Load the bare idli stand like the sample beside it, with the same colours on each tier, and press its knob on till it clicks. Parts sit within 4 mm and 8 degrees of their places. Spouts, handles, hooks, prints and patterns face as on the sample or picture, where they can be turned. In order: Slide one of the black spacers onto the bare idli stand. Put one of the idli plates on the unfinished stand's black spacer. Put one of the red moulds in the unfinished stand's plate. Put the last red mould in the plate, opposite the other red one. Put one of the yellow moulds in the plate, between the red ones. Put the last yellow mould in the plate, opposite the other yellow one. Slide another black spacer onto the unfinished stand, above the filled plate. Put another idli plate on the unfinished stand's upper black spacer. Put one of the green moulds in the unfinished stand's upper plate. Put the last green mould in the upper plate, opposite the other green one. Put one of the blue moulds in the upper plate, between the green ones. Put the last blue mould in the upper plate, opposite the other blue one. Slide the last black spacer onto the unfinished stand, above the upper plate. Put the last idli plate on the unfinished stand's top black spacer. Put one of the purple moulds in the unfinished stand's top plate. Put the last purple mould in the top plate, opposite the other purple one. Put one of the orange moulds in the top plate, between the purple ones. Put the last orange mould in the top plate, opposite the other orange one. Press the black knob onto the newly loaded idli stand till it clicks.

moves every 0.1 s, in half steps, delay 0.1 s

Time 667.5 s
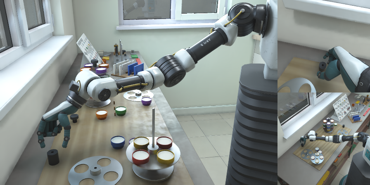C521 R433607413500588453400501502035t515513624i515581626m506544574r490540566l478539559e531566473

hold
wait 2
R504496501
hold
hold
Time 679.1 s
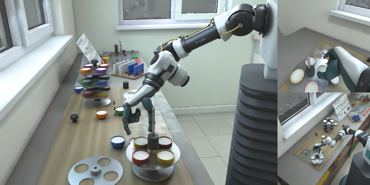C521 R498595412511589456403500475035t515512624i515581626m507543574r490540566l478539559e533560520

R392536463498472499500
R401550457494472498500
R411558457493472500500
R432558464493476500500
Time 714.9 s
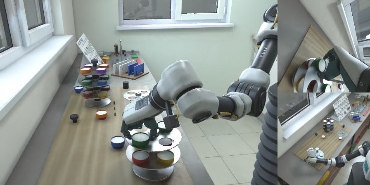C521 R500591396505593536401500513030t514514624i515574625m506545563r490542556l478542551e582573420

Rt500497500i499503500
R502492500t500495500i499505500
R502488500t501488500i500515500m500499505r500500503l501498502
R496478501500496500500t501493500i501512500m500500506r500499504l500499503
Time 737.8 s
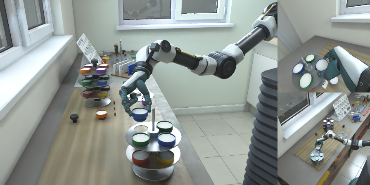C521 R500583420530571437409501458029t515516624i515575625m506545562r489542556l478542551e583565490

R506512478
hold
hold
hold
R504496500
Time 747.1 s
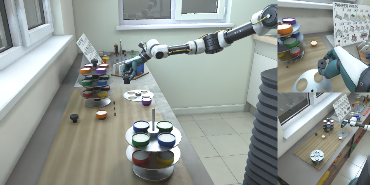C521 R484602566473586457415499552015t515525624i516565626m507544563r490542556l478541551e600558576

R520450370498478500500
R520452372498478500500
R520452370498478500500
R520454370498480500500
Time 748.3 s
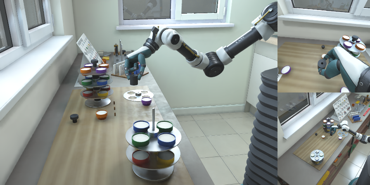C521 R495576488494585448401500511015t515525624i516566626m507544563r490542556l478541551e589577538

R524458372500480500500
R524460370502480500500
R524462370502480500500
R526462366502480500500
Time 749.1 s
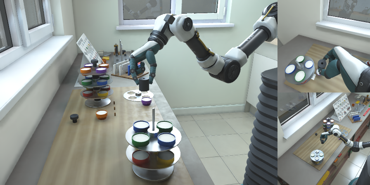C521 R504563435508586450401500484015t515525624i516566626m507544563r490542556l478541551e587568488

R526492378502484502500
R524496392502486502500
R520498418500488500500
R514498442500492500500
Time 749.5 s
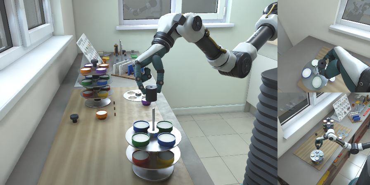C521 R509562411513587452404500473015t515525624i516566626m507544563r490542556l478541551e590559472

R508496470
hold
R504496500
hold
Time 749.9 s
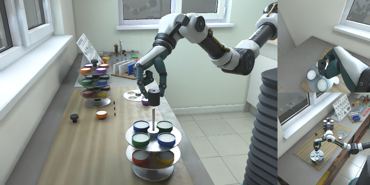C521 R510562406515587452404500471015t515525624i516566626m507544563r490542556l478541551e591556469

hold
hold
hold
R500498500
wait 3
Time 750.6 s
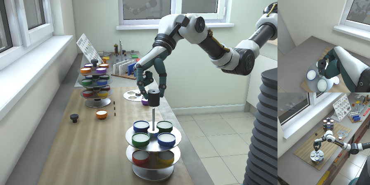C521 R510562406515587452404500471015t515525624i516566626m507544563r490542556l478541551e591556469

R502500502
R502506502
R502508502
R502508500
R502506500
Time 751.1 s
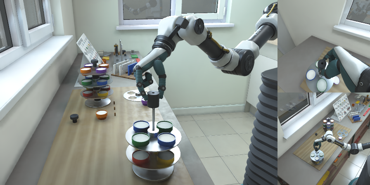C521 R510564406515587452404500471015t515525624i516566626m507544563r490542556l478541551e591557469

R504506500
R504508500
R504508500
R504506498
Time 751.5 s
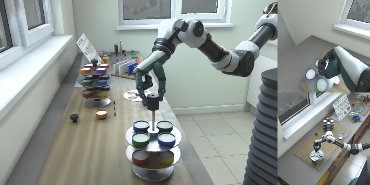C521 R510566406515587452404500471015t515525624i516565626m507544563r490542556l478541551e592558469

hold
hold
R502496500
hold
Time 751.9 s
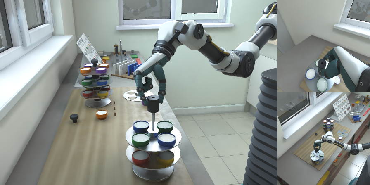C521 R510567406515587452404500471015t515525624i516565626m507544563r490542556l478541551e592558470

R502506500
R502526500
R502548500
R502560500
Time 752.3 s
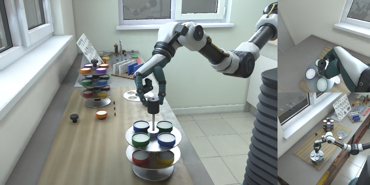C521 R510569406515587452404500471015t515525624i516565625m507544563r490542556l478541551e592559470

R502556500
R502544500
R502524500
R502510500
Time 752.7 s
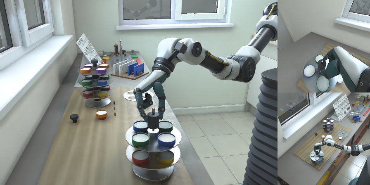C521 R510581406515587452404500471015t515524624i516565625m507544563r490542556l478541551e594564471

hold
hold
hold
Rt501509499i501491498
Rt500501500i500500501
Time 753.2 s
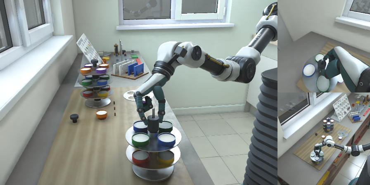C521 R510583406515587452404500471015t515524624i516565625m507544563r490542556l478541551e595564472

Rt500498500i500502500
Rt500497499i500504499
Rt500491499i500512499m500500503r500499502l500499501
Rt500487500i500514500m500500506r500497503l501497503
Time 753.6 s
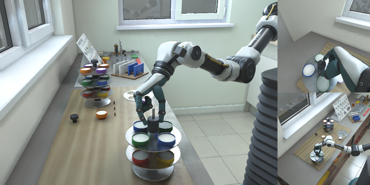C521 R509583406515587452404500471021t515521624i515569625m507544563r490542556l478541551e595564472

Rt500493500m500500506r500499506l501498505
Rm500500506r500500504
Rt500501500m500500505r500499503l500500502
Rr500500502l500500502
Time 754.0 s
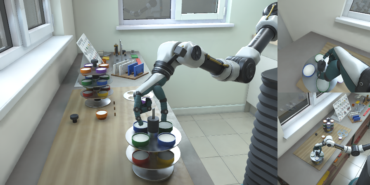C521 R509583406515587452404500471036t515512624i515581626m507544571r490540562l479539556e595564472

Rm500500502r500500502
Rr500500502l500500502
Rr500500502
R504492500l501500502
R502488504
R500486512r500500501l500500501
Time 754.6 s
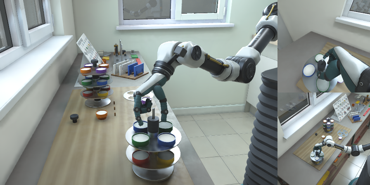C521 R510582406515587452404500471035t515512624i515581626m507544574r490540565l479539559e595564472

R496490534
R494500566
R490508598500502500500
R490514620
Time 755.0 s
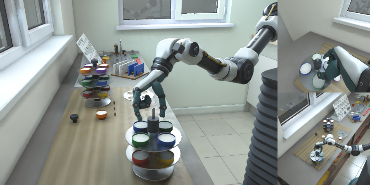C521 R508581413514587452404500471035t515512624i516581626m507544574r490540566l478539560e594567475

R490516628500502500500
R492520630
R492520630500502500500
R492522632
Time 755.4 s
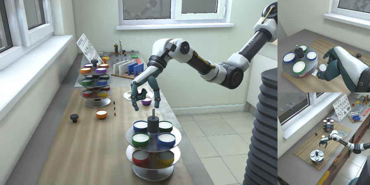C521 R506585438513587452404500472035t515512624i516581626m507544574r490540566l478539560e592577493

R492522632
R492524630
R492524630500502500500
R492524630
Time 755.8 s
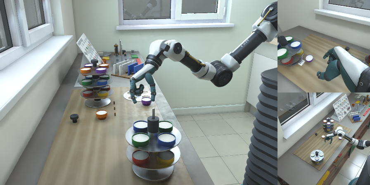C521 R504591465513587452404500473035t515512624i516581626m507544574r490540566l478539560e591582519

R492522630
R492522630500502500500
R492524630
R492526630
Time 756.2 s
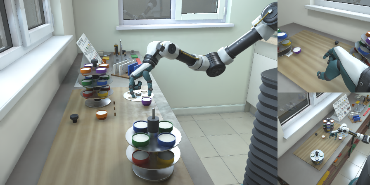C521 R502596491513587452403500474035t515512624i516581626m507544574r490540566l478539560e593577547

R492526630500502500500
R492526630
R494528630500504500500
R494528630
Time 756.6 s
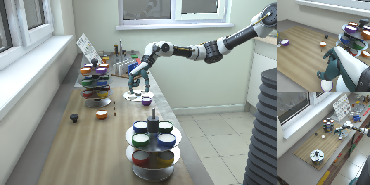C521 R500602518512587451403500475035t515512624i516581626m507544574r490540566l478539560e596566566

R496528622500502500500
R498528612500502500500
R500526594
R500522570502502500500
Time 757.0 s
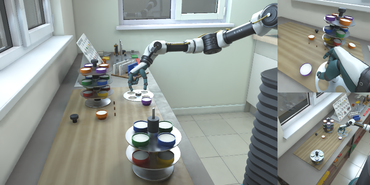C521 R498609543511586451403500477035t515512624i516581626m507544574r490540566l478539560e597558573

R502514542
R504506518
hold
hold
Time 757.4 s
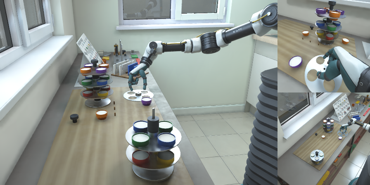C521 R498613554511587451402500478035t515512624i516581626m507544574r490540566l478539560e595557572

hold
hold
hold
R504496496
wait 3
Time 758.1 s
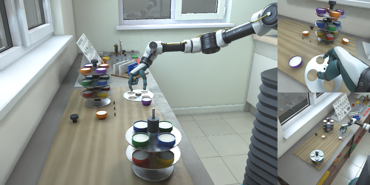C521 R498613554511587451402500478035t515512624i516581626m507544574r490540566l478539560e595557572

R506504508500502500500t500505500i500495500
R506512518
R506520516t500505500i500495500
R504522508t500504500i500495500
R504520502t500503500i500495500
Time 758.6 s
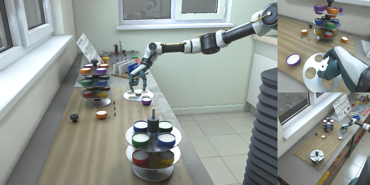C521 R498615556511587451402500479028t515517624i516576626m507544574r490540566l478539560e594558571

R504514500t500503500i500495500
Rt500504500i500495500
Ri500495500
Rt499504500i499495500
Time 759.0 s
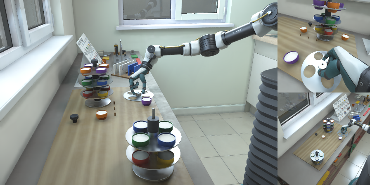C521 R498620557511587451402500479021t515521624i516570626m507544574r490540566l478539560e593559568

Rt500504500i500494500
Rt500502500i500496499
Rt501510498i502489497m500500498r500501498l501501498
Rt502518495i503483494m500500497r500500497
R504488498t502520494i503481493m500500497l501500497
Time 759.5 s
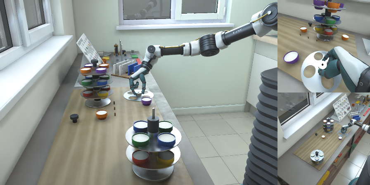C521 R498619557511587451402500479017t515523625i515566626m507544573r490540566l479539559e593559568

R502476498t502521494i503480493m500500497r500500497l500500497
R500454496m500500497r500500497
R500432488m500500497r500500497l500500498
R498416468m500500497r500500497l501501498
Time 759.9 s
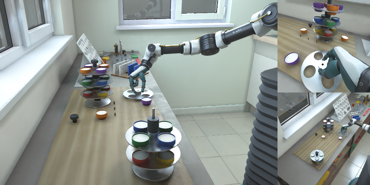C521 R498616557511587451402500479016t515524624i517565625m507544569r491540562l479540556e593558570

R500412440498502500500
R504418414m500500497r499501497l500501498
R508428396498502500500
R508436384
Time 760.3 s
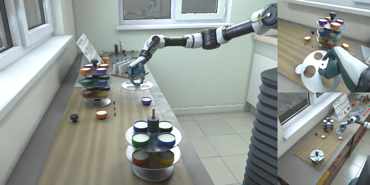C521 R497600546510586451402500480016t515524624i517565625m507544566r490540558l479541553e597552577

R510442378498502500500m500501498r500501499l500501498
R512446376498504500500
R514448376
R514450374500504500500r500501499
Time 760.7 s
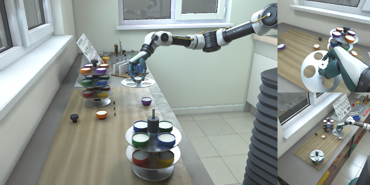C521 R498589523510586450402500481016t515524624i517565625m507545563r490541557l478542551e596557573

R514452376500504500500
R514452376
R514454376500502500500
R514454374500504500500
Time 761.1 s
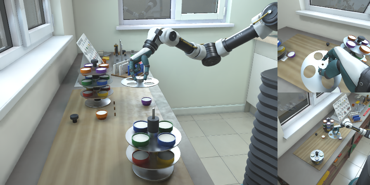C521 R501580498508586450401500484016t515524624i517565625m507545563r490542556l478542551e591570554

R516454374
R516456376500504500500
R516458374
R516460374500504502500t503521495i501481494r500501500
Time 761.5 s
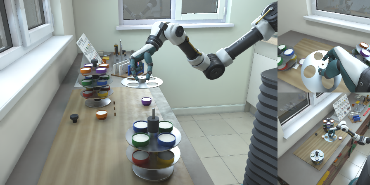C521 R503572472507586449401500486016t515524624i517565625m507545563r490542556l478542551e586577524

R516462376500504502500
R518466372500504500500
R518470372502504500500
R518478372502504502500
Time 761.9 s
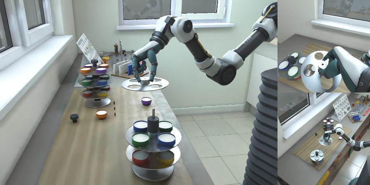C521 R506565447506586449401500489016t516525624i515566625m507545563r490543556l478542551e588573494

R518486372500506502500
R518498380
R516504390500504500500
R512508412
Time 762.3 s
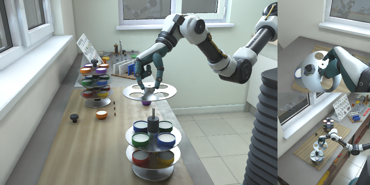C521 R508563421504586450400500492016t517525624i515566625m507545563r490543556l478542551e594565473

R510508434500504502500
R508504460
R506498482t500519494i503479493
R504496496500500500500
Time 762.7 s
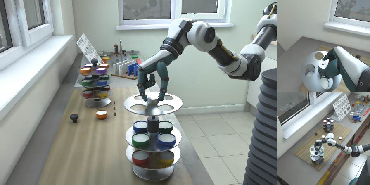C521 R510565407503587450400500494016t517525624i515566625m507545563r490543556l478542551e597560466

hold
hold
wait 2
R502496502
hold
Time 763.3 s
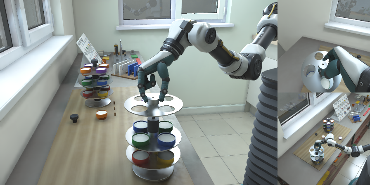C521 R510565406503587450400500494016t516525624i515566625m507545563r490543556l478542551e597560465

R502496502
hold
hold
hold
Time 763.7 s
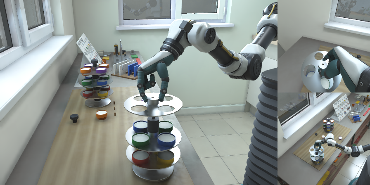C521 R510565406503587450400500494016t516525624i515566625m507545563r490543556l478542551e597560466

R504500498502494502500
R504504496502488502500
R504508496502490502500
R504506498
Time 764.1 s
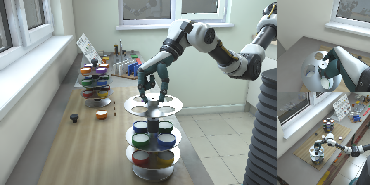C521 R510566406504587451401499490016t516525624i515566625m507545563r490543556l478542551e597560466

R504506498
R504504498
R504506498
R504508500
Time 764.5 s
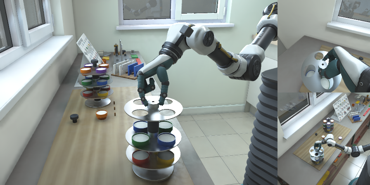C521 R510568406505587451401499488016t516525624i515566625m507545563r490543556l478542551e597561466

hold
R502500500
Rt500520494
hold
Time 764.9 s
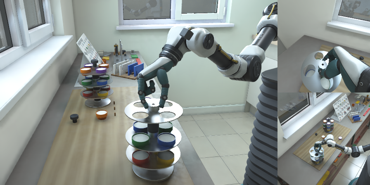C521 R510570406505587451401499488016t516524624i515566625m507545563r490543556l478542551e597562466

hold
R504508500
R502522500
R502526500
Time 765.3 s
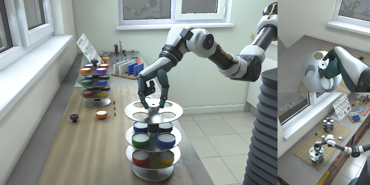C521 R510571406505587451401499488016t515524624i515566625m507545563r490543556l478542551e598562467

R502518500
R504508500
hold
hold
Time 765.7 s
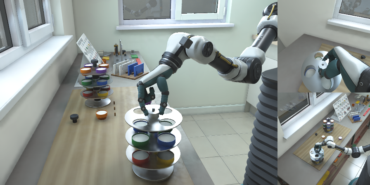C521 R510576406505587451401499488016t515524624i515566625m507545563r490543556l478542551e599564467

hold
R502496500t500510498i502490497
R502498500500500498500t501500500i500499500
Rt500498500i500502500
Rt500496500i500504500
